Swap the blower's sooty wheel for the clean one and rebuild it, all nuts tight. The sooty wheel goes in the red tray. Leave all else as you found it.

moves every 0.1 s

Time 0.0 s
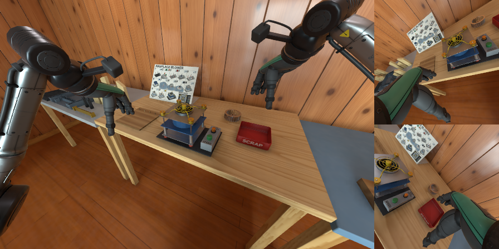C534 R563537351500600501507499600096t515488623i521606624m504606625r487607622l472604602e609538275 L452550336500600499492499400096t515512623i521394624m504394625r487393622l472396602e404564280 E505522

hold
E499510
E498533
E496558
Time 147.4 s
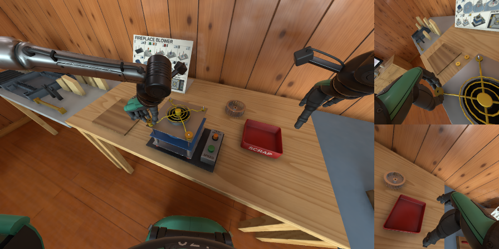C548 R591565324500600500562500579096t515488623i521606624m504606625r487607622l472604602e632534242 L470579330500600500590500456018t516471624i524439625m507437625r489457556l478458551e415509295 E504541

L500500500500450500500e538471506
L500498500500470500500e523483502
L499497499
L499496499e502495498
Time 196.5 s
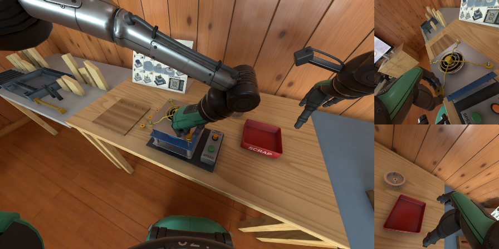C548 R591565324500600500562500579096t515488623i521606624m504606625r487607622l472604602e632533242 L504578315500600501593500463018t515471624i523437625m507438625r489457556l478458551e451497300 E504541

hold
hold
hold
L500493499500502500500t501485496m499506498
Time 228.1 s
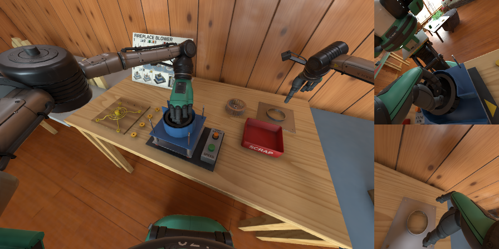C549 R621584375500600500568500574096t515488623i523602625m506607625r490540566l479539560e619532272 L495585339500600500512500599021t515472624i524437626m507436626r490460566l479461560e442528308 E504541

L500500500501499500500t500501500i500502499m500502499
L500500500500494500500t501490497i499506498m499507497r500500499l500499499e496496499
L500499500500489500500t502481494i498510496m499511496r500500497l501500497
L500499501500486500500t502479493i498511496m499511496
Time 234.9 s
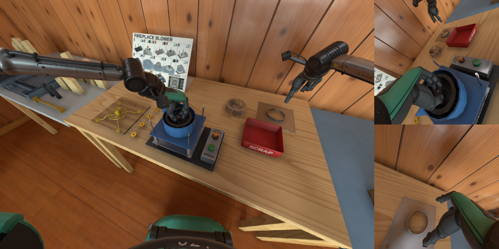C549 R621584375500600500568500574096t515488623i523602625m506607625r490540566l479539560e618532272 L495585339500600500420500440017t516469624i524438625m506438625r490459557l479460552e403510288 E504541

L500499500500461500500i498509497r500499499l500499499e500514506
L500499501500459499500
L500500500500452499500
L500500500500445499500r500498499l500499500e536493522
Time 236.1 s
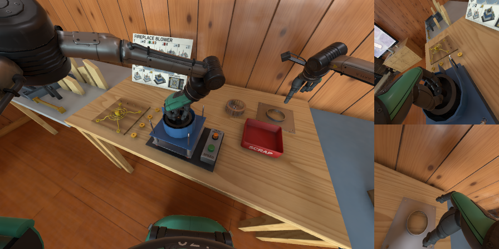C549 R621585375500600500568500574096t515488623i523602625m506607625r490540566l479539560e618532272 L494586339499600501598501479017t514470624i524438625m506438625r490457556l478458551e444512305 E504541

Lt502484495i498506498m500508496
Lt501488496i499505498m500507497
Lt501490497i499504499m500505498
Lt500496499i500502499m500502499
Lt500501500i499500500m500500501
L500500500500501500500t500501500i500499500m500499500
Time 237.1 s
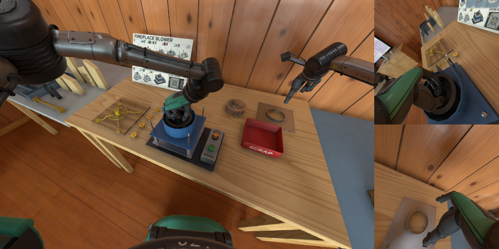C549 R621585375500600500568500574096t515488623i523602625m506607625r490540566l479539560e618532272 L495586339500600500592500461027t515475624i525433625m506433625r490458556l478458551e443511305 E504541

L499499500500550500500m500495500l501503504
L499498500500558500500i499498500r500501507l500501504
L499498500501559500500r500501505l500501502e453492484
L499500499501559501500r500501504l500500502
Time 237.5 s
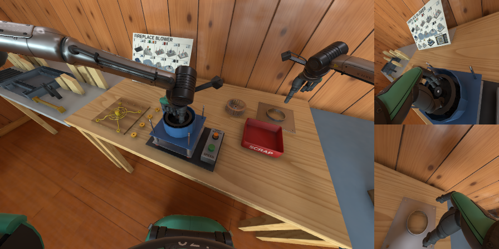C549 R621584375500600500568500574096t515488623i523602625m506607625r490540566l479539560e619532272 L495585339500600500541500409033t514477624i523429625m506429625r490459563l478460556e427506300 E504541

L500499499501559501500r500500502e449503478
L500499500500558500500r500500502l500500502
L499499501500556500500e463505478
L499499501500548499500l500500502e477499483
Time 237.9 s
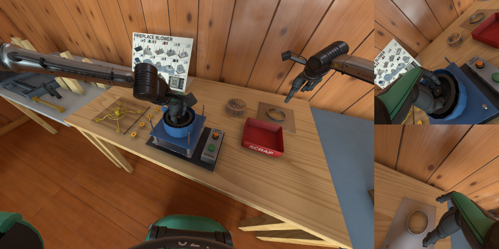C549 R621584374500600500568500574096t515488623i523602625m506607625r490540566l479539560e619532272 L495585338498600500457499410033t514477624i523430625m506429625r490460565l478461558e408507291 E504541

L499499501500540499500
L499499501500535499500l501500501
L500499502500533499500e490521500
L500499503500534500500
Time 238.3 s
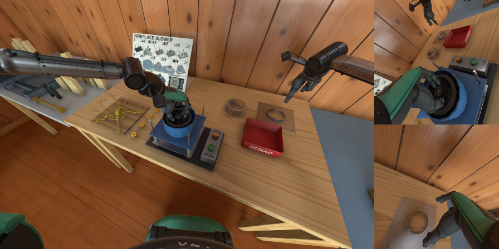C549 R621584375500600500568500574096t515488623i523602625m506607625r490540566l479539560e618532272 L495585339499600500412499452033t514477624i523430625m506429625r490460566l479461559e403511288 E504541

L499501501500535500500
L499500501500537500500
L499500500500543501500
L500500500500550501500
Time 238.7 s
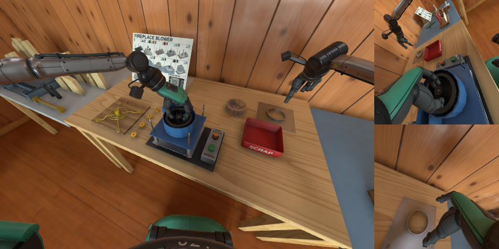C549 R621584375500600500568500574096t515488623i523602625m506607625r490540566l479539560e619532272 L495585339499600501401499510033t514477624i523430625m506429625r490460566l479461559e405522293 E504541

L501501500500555500500e535515525
L501501500499558501500
L501500500500560501500e552506525
L501500499500560501500
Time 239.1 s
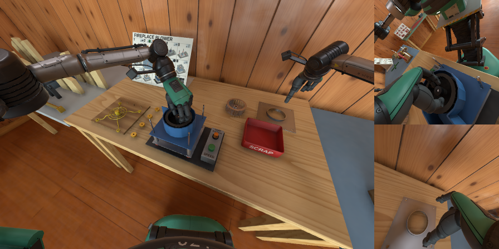C549 R621584374500600500568500574096t515488623i523602625m506607625r490540566l479539560e619532271 L495585339501600500435500576033t514477624i523430625m506429625r490460566l479461559e422527303 E504541

L501500499501560502500e555500516
L500500499501559503500
L500499500501542503500
L500500500500519502500
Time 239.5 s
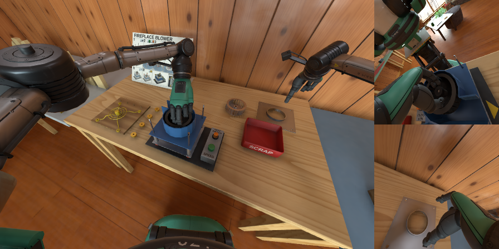C549 R621584374500600500568500574096t515488623i523602625m506607625r490540566l479539560e618532272 L495585339501600500510500599033t514477624i523430625m506429625r490460566l479461559e441528308 E504541

L499500501
hold
hold
Lt501498500i500502500m500503500
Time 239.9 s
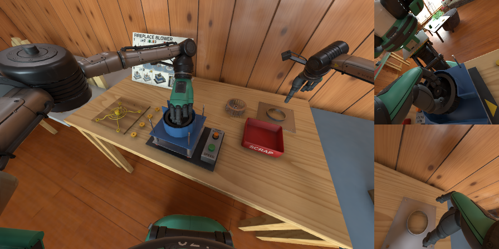C549 R621584374500600500568500574096t515488623i523602625m506607625r490540566l479539560e619532272 L495585339500600500512500599033t514477624i523430625m506429625r490460566l479461559e442528308 E504541

Lt501496500i500505500m500505500
Lm500505500
L500500500501499500500t500496500i500505500m500505500
L500500500500498500500i500505500m500505500
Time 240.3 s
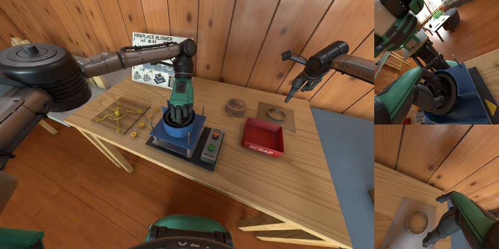C549 R621584374500600500568500574096t515488623i523602625m506607625r490540566l479539560e619532272 L495585339500600500511500599023t515473624i523435625m506436625r490460566l479461559e442528308 E504541

L500499500500497500500t500497500i500505500m500505500
L500499500500491500500t500497501i500499500m500501500e495497499
L499500500500482500500t500496500
L499500500500465499500i500504499m500503499
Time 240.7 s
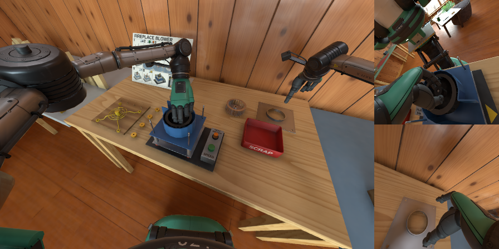C549 R621584375500600500568500574096t515488623i523602625m506607625r490540566l479539560e618532272 L495585339500600500490500599021t514471625i524435626m506436626r490460566l479461559e439528308 E504541

L499500500500449499500t502490497i499509498m500508497r500500498l500500498e456502491
L498500500500442499500t503482494i499512497m500511496r500500497e449496486
L498499500500440499500t503481494i498511497l501500497
L498499500500439498500t503481494i498512497m499511496r500500497e446493475
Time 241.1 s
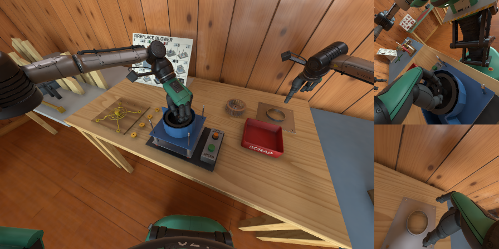C549 R621584375500600500568500574096t515488623i523602625m506607625r490540566l479539560e618532272 L495585339498600500418498558017t514470624i524437626m507438625r490460563l479460556e420527302 E504541

L498499500500441498500r500500497l501499498
L498499500500446498500l500500498
L499499500500451498500i498512496r500500497l500500498e476477479
L499499499501456498500
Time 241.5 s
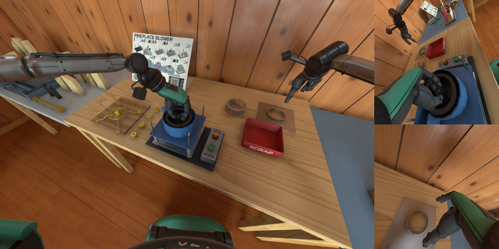C549 R621584374500600500568500574096t515488623i523602625m506607625r490540566l479539560e619532272 L495585339499600500400499491016t514470624i524438626m506439626r490460560l479460554e405520292 E504541

L500498499501461499500r500499497l500499498e494470487
L500498499500465499500
L500499499500467499500e502481495
L500499498500465500500t504481494r499499499l500499499e500500500
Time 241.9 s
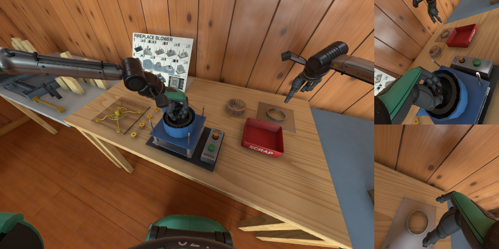C549 R621584374500600500568500574096t515488623i523602625m506607625r490540566l479539560e618532272 L495585339500600500419500441016t514470624i524438626m506439625r491459558l479459552e403510288 E504541

L501499498500462500500e502512506
L501499499500460499500
L501499499500454500500r500499499l500500499
L502499499500446500500
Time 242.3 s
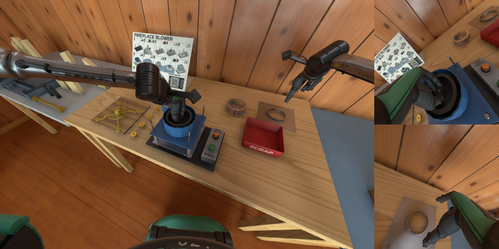C549 R621584374500600500568500574096t515488623i523602625m506607625r490540566l479539560e619532272 L495585339500600499478499402016t514470624i524438626m506440625r490458557l478458551e407512292 E504541

L502499499501441500500e547495526
L502499500501440500500e553496525
L502500500500440500500
L502499500500439500500e552506518
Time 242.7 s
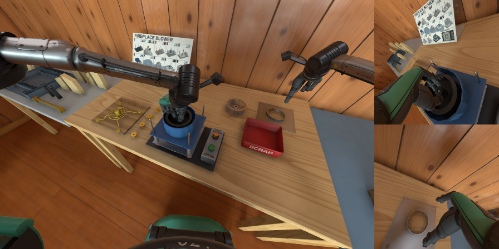C549 R621584375500600500568500574096t515488623i523602625m506607625r490540566l479539560e619532272 L494585339501600500553499415016t513470624i524439626m506440625r490458556l478459551e427512302 E504541

L502500500499440501500e553498512
L502500501499442501500e549490506
L502499501500460500500
L502499501501483500500t506480493r500499499
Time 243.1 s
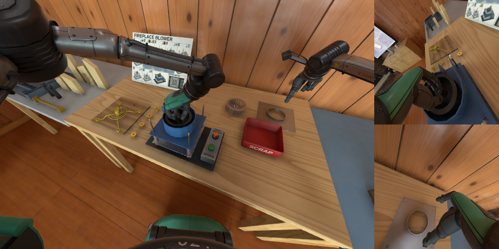C549 R621584374500600500568500574096t515488623i523602625m506607625r490540566l479539560e618532272 L494585339500600500598500478016t513470624i524438626m506439626r490458556l478459551e444510305 E504541

L501500501
hold
Lt505483495i498510497m500508497
Lt502493499i499504499m500503499
Lt500501500i500499500m500499500
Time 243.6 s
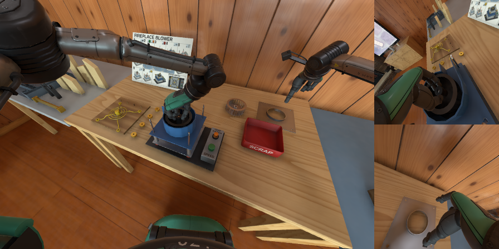C549 R621584374500600500568500574096t515488623i523602625m506607625r490540566l479539560e619532272 L495585339500600500598500480017t514470624i524438626m506439626r490457556l478459551e445511305 E504541

L501500502500501500500t500501500m500499500
L501500502500503500500t500501500i500498500m500498500
L501500501500508500500t501502500i500498500m500498500
L500499500500516500500t501504500i500495500m500496500r500500501e493492497
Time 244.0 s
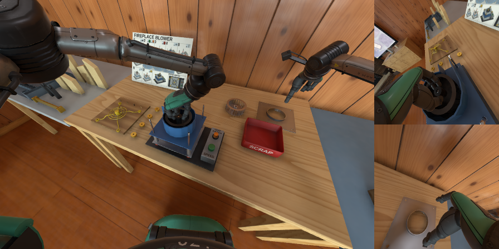C549 R621584374500600500568500574096t515488623i523602625m506607625r490540566l479539560e618532272 L495585339500600500597500474022t513473624i524435626m506436626r490457556l478459551e444510305 E504541

L500499500500532500500t501506500i500493500m500492499r500501502l500501501
L500499500500548501500t501504500r500502506l501502505
L499500499500557501500t501501500m501496499r500501504l500501504e461488488
L499499499501559500500i500500499r500501506l501501506
